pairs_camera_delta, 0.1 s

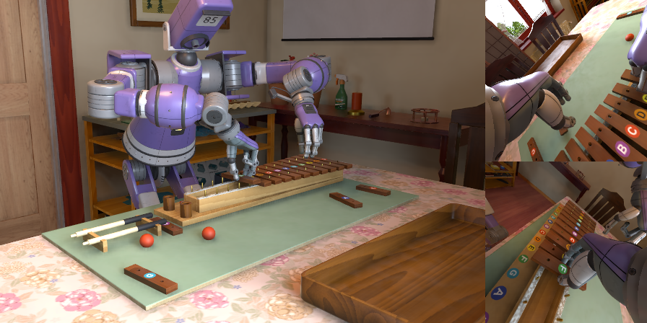R -3 38 1390, 1 98 20, 72 -15 67, 24, tips 15 28 124, 23 67 125, 6 66 125, -10 43 56. L 181 -29 1416, -1 97 23, -30 -22 93, 35, tips 15 -21 124, 24 -72 125, 6 -72 125, -10 -40 66. Base. Camera 448, 0 -97 -23

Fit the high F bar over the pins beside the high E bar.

R: position x=+0 y=+1 z=+0 grip=+1 thumb thumb_x=+1 thumb_y=-1 thumb_z=+0 index index_x=+0 index_y=+1 index_z=+0 middle middle_x=+1 middle_y=+1 middle_z=+0 ring ring_x=+0 ring_y=+0 ring_z=+0 | L: position x=+0 y=+0 z=+0 grip=-1 thumb thumb_x=+0 thumb_y=+0 thumb_z=+0 index index_x=+0 index_y=+1 index_z=+0 middle middle_x=+0 middle_y=+1 middle_z=+0 ring ring_x=+0 ring_y=-1 ring_z=-1
